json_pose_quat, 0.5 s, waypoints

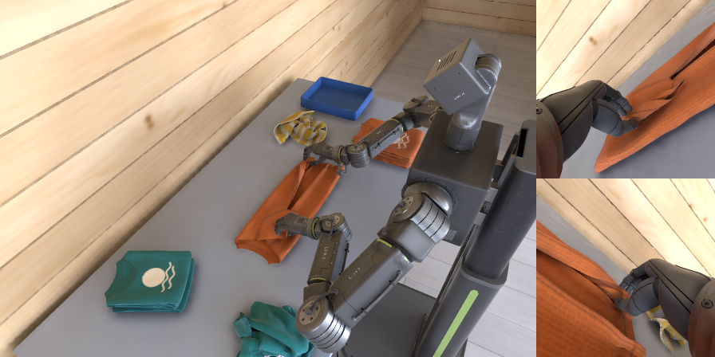R 521 -179 22, 59 0 -81, 81 -1 59, 17, tips 13 26 104, 18 55 106, 4 56 105, -11 54 103, -25 57 93. L 432 168 34, 46 0 -89, -89 1 -46, 16, tips 13 -26 104, 18 -55 106, 3 -54 106, -11 -56 104, -24 -57 93. Base. Camera 53 843 981, 40 -61 -68, -86 -50 -5
{"right": {"position": [0.521, -0.179, 0.022], "rotation": [0.219, 0.676, 0.670, 0.217], "gripper": 0.017, "thumb": [0.013, 0.026, 0.104], "index": [0.018, 0.055, 0.106], "middle": [0.004, 0.056, 0.105], "ring": [-0.011, 0.054, 0.103], "little": [-0.025, 0.057, 0.093]}, "left": {"position": [0.432, 0.168, 0.034], "rotation": [0.167, -0.685, 0.690, -0.165], "gripper": 0.016, "thumb": [0.013, -0.026, 0.104], "index": [0.018, -0.055, 0.106], "middle": [0.003, -0.054, 0.106], "ring": [-0.011, -0.056, 0.104], "little": [-0.024, -0.057, 0.093]}, "base": [0.000, 0.000, 0.000]}

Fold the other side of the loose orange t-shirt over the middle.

{"right": {"position": [0.513, -0.179, 0.024], "rotation": [0.151, 0.694, 0.688, 0.150], "gripper": 0.034, "thumb": [0.012, 0.015, 0.105], "index": [0.018, 0.061, 0.105], "middle": [0.003, 0.061, 0.105], "ring": [-0.010, 0.061, 0.102], "little": [-0.024, 0.062, 0.092]}, "left": {"position": [0.425, 0.169, 0.036], "rotation": [0.137, -0.691, 0.696, -0.136], "gripper": 0.030, "thumb": [0.013, -0.018, 0.105], "index": [0.018, -0.060, 0.105], "middle": [0.004, -0.060, 0.105], "ring": [-0.011, -0.061, 0.103], "little": [-0.023, -0.063, 0.091]}}
